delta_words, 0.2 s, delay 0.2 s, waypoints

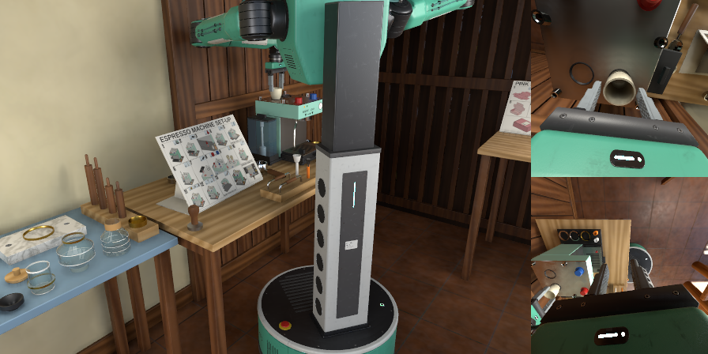R 450 122 1959, 0 100 0, 88 0 -48, 40. L 44 294 1976, -1 100 1, -64 0 -77, 64. Base. Camera 628, -1 35 94, 100 2 0

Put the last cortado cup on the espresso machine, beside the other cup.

R right 0 tipaway 0 L up 22 near 1 tipright 1 B500500499
